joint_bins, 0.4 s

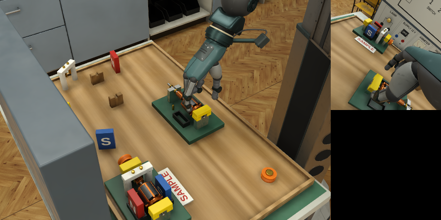R joints -28 65 128 -50 11, 403 209 107, -4 11 -99, 94 33 0, 39, tips 15 10 124, 15 84 125, 6 44 74. Torso joints 930. Base. Camera 630 792 665, -17 -71 -69, -97 24 -1

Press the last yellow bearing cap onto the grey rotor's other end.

142 125 117 147 117 104 128 128 128 128 128 128 128 128 128 128 128 128 128
